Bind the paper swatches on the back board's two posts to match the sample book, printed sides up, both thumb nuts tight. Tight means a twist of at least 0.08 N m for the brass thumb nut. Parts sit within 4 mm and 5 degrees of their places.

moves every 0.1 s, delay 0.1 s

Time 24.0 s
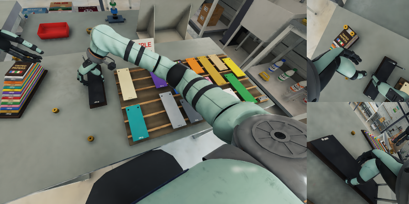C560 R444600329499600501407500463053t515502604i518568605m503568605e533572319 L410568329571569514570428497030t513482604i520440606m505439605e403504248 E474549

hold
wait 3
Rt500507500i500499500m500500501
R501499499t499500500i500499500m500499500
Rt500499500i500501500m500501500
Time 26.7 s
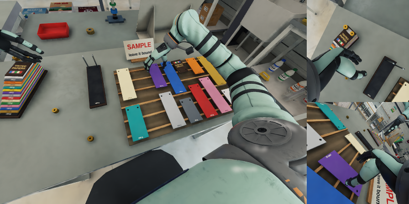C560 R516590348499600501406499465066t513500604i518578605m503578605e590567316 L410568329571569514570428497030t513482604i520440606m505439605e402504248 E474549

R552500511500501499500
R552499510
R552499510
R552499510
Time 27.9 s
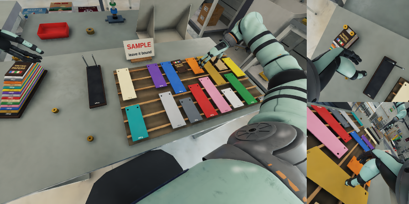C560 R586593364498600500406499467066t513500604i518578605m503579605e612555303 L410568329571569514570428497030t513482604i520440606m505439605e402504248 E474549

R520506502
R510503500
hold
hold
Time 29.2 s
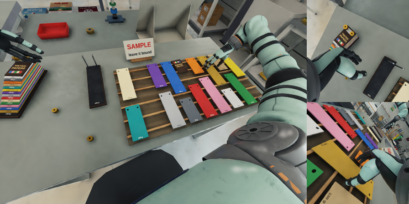C560 R591595365500600501406500467066t513500604i518578605m503579605e611555303 L410568329571569514570428497030t513482604i520440606m505439605e402504248 E474549

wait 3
R499502498500501500500
R498507498
R499508499
R499506499
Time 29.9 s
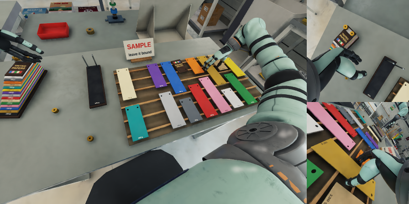C560 R591598366499600500405500468066t513500604i518578605m503579605e611557303 L410568329571569514570428497030t513482604i520440606m505439605e402504248 E474549

R499503498
hold
hold
Rt501509500i500494500m500494500
Rt501511500i500490500m500491500
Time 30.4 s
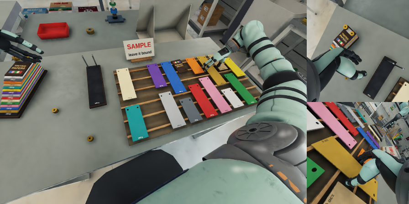C560 R590599365499600500405500468066t513500604i518578605m503579605e611558303 L410568329571569514570428497030t513482604i520440606m505439605e402504248 E474549

Ri500491500
Rt501508500i500492500m500492500
Rt501513500i499491500m501492500
Rt501516500i499491500
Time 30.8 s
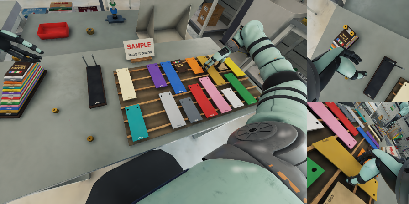C560 R590599365499600500405500468054t514505604i518571605m503571605e611558303 L410568329571569514570428497030t513482604i520440606m505439605e402504248 E474549

Ri499490499
hold
Rt500517500m500493499
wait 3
R500492499
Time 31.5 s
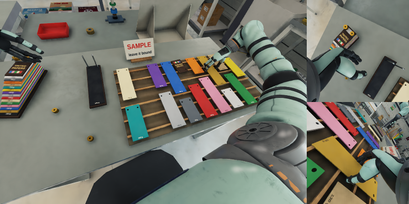C560 R591599365500600500405500468053t514505605i517571605m503571606e611558303 L410568329571569514570428497030t513482604i520440606m505439605e402504248 E474549

R499484499
R498474498
R496467497
R485468494
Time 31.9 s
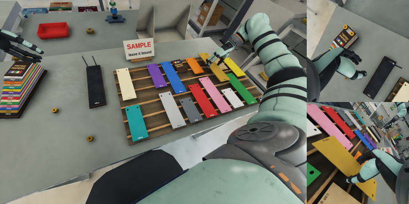C560 R590589365500600500405500468053t514505605i517571605m503571606e612552303 L410568329571569514570428497030t513482604i520440606m505439605e402504248 E474549

R472473491e500496502
R460483489e498506503
R451492488e497507503
R447496487499499501500e494509504
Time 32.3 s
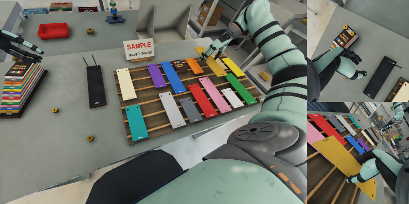C560 R576582362500600501405500468053t514505605i517571605m503571606e612551303 L410568329571569514570428497030t513482604i520440606m505439605e402504248 E474549

R447496486e490511509
R447496486
R446497486
R446496486
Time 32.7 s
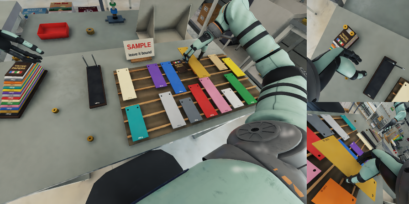C560 R553581357501600500406500467053t514505605i517571605m503571606e609555306 L410568329571569514570428498030t513482604i520440606m505439605e402504248 E474549

R447496486
R447497487
R446497487501499501500
R446496486
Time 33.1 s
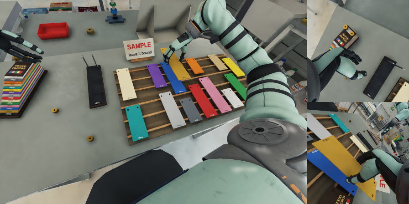C560 R530581351500600500406500467053t514505605i517571605m503571606e601558312 L410568329571569514570429498030t513482604i520440606m505439605e402504248 E474549

R446496486
R446496487500500501500e461510517
R447496486e459510516
R447496486
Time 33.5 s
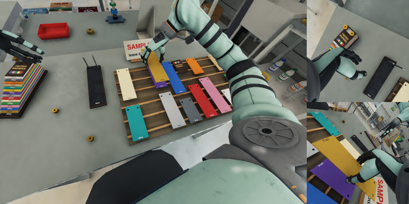C559 R506580346501600500406500466053t514505605i517571605m503571606e587562320 L410568329571569514570428497030t513482604i520440606m505439605e402504248 E474549

R446497487
R446496487
R447496486
R447497486
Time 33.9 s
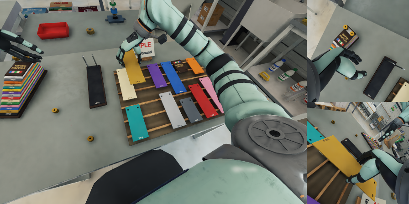C560 R483579340501600499406500466053t514505605i517571605m503571606e568562325 L410568329571569514570428497030t513482604i520440606m505439605e402504248 E474549

R447498486
R447499487501499501500
R449501487e450501494
R455502488
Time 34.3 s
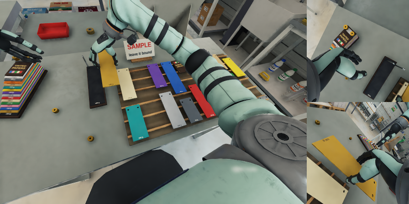C560 R457579334501600499406500465053t514505605i517571605m503571606e543561325 L410568329571569514570428497030t513482604i520440606m505439605e403504248 E474549

R463503490
R473502492
R483501494
R492500497
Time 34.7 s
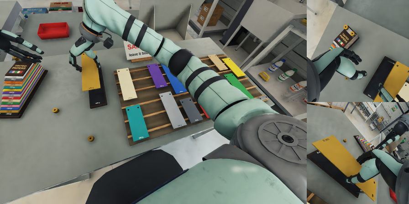C560 R444580331500600500406500465053t514505605i517571605m503571606e531560323 L410568329571569514570428497030t513482604i520440606m505439605e403504248 E474549

hold
hold
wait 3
R502498499
hold
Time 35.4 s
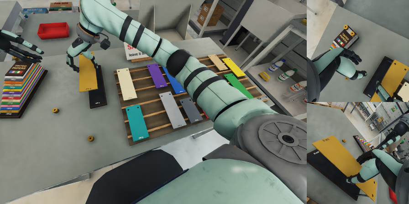C560 R444581331500600500406500465053t514505605i517571605m503571606e531560322 L410568329571569514570428497030t513482604i520440606m505439605e403504248 E474549

R502499500
hold
hold
hold
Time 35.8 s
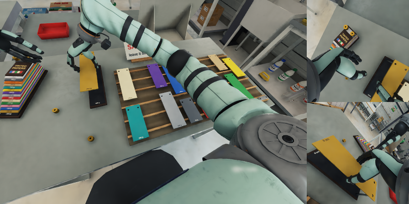C560 R444581331500600500406500465053t514505605i517571605m503571606e531560322 L410568329571569514570428497030t513482604i520440606m505439605e403504248 E474549

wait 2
R501498498502500500500
R502498497504501499500
R502500498
R501501499501500500500
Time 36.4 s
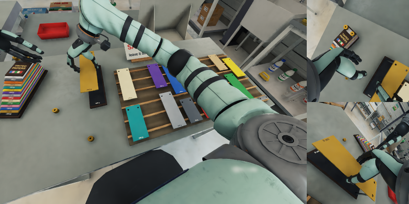C560 R444581331501600504406502466053t514505605i517571605m503571606e532560323 L410568329571569514570428497030t513482604i520440606m505439605e403504248 E474549

R501502499
R501503499
R501504499
R501503499
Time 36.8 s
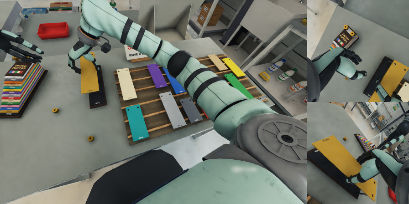C560 R444583331501600504406502466053t514505605i517571605m503571606e532561322 L410568329571569514570428497030t513482604i520440606m505439605e403504248 E474549

R501502499
R501502499
hold
hold
